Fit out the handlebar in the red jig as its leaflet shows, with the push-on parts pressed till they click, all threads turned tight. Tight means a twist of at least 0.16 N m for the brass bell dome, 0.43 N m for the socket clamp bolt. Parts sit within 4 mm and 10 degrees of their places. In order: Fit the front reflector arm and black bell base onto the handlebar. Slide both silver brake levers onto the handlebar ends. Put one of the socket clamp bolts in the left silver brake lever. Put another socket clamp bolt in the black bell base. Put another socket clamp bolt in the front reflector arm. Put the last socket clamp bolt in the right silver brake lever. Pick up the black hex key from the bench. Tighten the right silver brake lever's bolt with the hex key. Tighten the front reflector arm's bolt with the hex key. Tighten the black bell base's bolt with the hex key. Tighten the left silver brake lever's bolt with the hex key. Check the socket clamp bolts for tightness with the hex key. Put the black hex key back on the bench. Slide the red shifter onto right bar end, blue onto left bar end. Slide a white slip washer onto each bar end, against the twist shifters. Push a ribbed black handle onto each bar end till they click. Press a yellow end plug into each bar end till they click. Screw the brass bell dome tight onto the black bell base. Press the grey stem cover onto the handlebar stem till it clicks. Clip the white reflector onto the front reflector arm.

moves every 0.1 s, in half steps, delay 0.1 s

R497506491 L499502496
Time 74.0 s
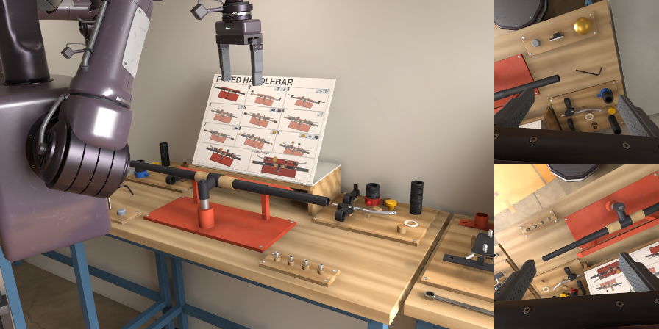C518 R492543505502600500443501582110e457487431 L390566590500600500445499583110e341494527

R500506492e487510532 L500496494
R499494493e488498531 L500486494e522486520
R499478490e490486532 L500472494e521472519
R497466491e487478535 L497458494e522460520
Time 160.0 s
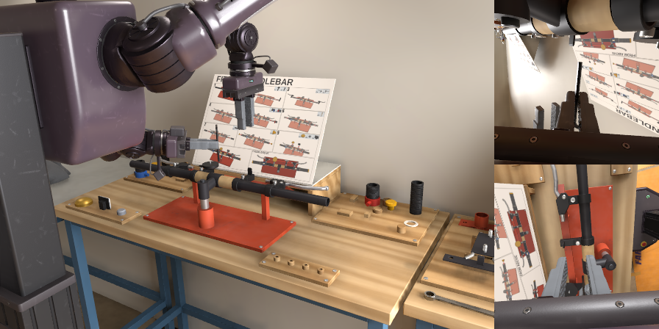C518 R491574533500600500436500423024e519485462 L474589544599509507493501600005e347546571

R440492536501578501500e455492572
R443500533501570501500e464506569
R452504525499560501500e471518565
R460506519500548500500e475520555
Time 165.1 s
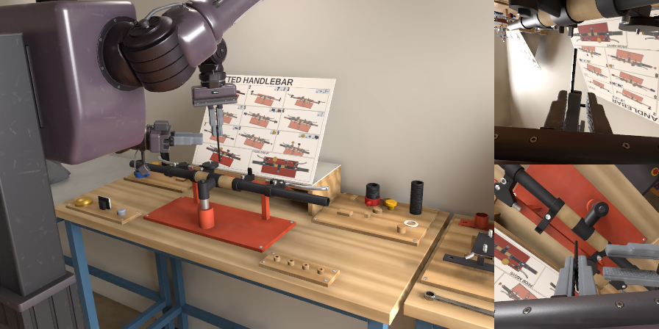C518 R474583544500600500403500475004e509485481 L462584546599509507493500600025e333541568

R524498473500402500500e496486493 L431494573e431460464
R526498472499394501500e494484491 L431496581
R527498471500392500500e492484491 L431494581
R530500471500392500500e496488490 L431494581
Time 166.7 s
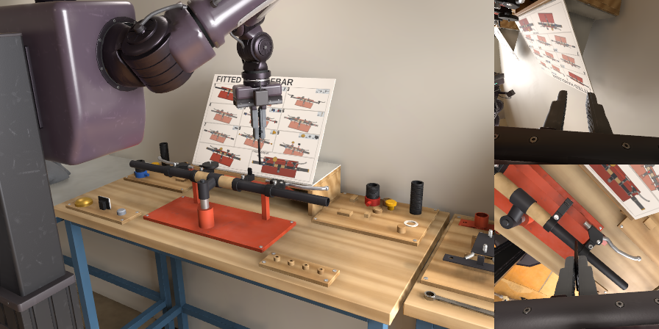C518 R503580524500600500591500541004e522484451 L411577606599508507493500600025e302523545

R533498482500398500500e503510511
R528500483500410500500 L499500496
R526498486500424500500
R519498487500438500500e503512523
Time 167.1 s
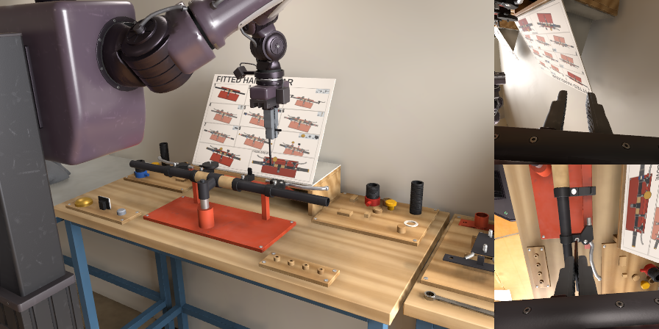C518 R510580521500600500541500591004e523484447 L411578607599508507493500600025e302523545

R514500489500452500500e505518526
R510502490499468499500
R504500493500480500500
hold
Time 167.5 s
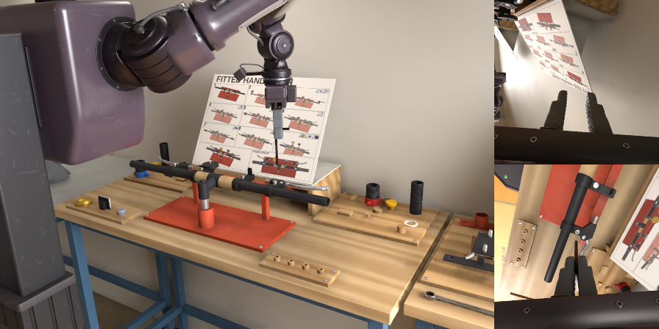C518 R513580520500600500510500599004e524486445 L411577607599508507493500600025e302523545

R500500494500498500500
hold
hold
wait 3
R500502494 L500498497
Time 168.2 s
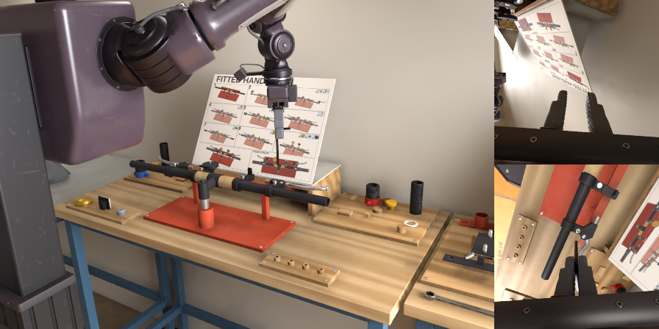C518 R513580520500600500508500600004e524486445 L411578607599508507493500600025e302523545

hold
hold
hold
R496510496
R490520498
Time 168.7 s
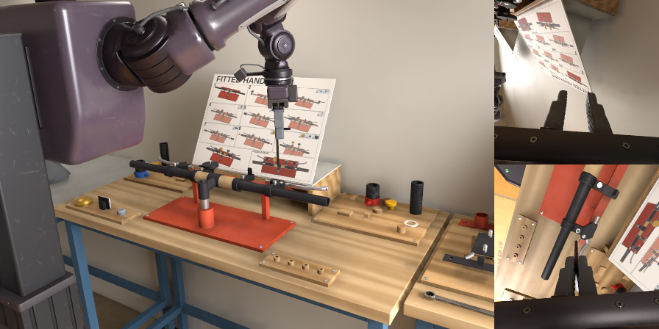C518 R513580519500600500508500600004e524486445 L411577607599508507493500600025e302523545

R490530501
R490536501
R493530498
R496518496
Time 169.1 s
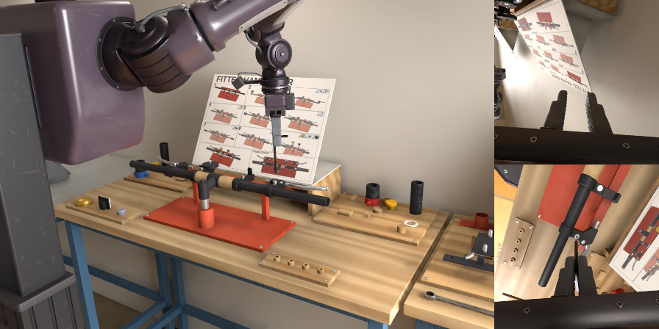C518 R511587521500600500508500600004e525489449 L411577607599508507493500600025e302523545

R499508496
R500504494
hold
hold
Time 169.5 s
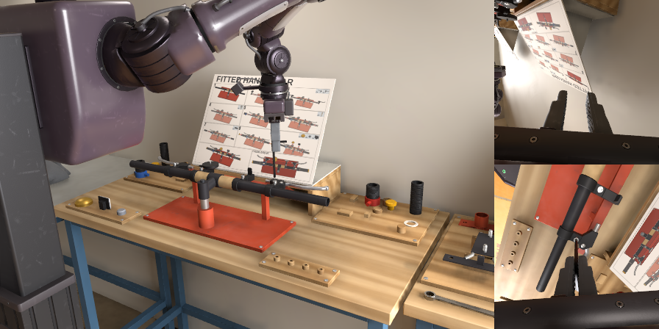C518 R511588521500600500508500600004e525489449 L411577607599508507493500600025e302523545

R499506496
R499512496e501516535
R500518494e504526535
R500520494e504524533
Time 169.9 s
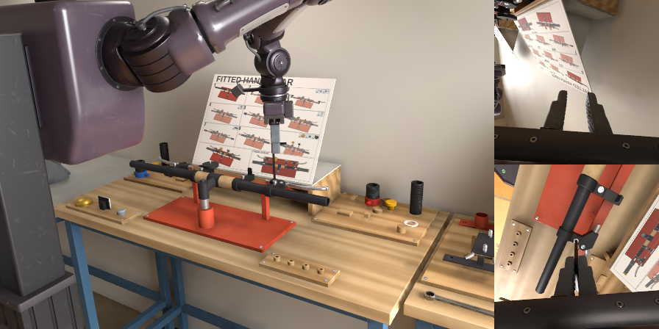C518 R511590521500600500507500600004e525490450 L411577607599508507493500600025e302523545

hold
R500504494
hold
hold
R500504492500546500500
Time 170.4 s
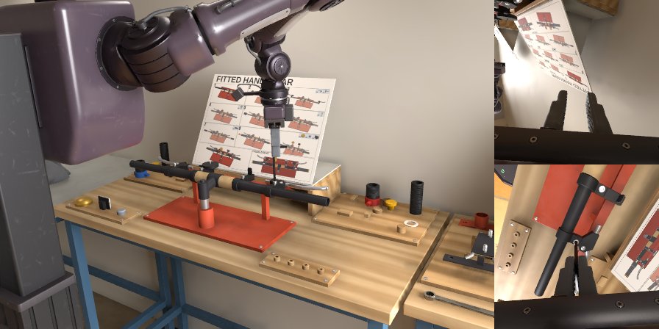C518 R511591521500600500508500600004e526493450 L411577607599508507493500600025e302523545

R499504490500592500500
R499504490500608500500
R496504490500610500500
R496504490500612500500e500516528
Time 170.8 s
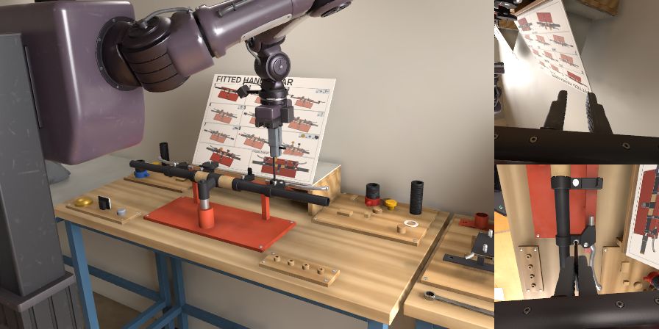C518 R511591520500600500566500575004e528497449 L411577607599508507493500600025e302523545

R494504491501612501500e498512527
R493504493501610501500
R494504494500610500500
R493504496500612500500
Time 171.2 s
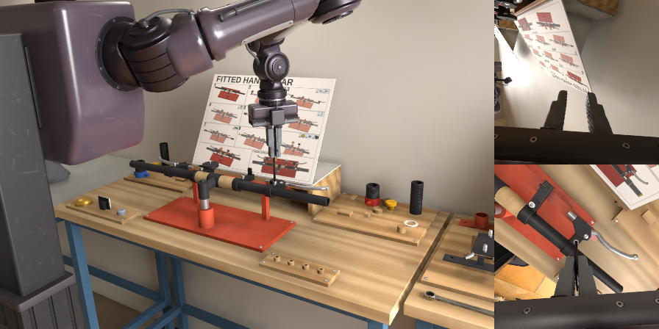C518 R510591519500600500599500512004e529499448 L411577607599508507493500600025e302523545

R494504497500610500500e494498534
R493504498500610500500e492492535
R494504500500612500500
R496504501501610501500e497508531
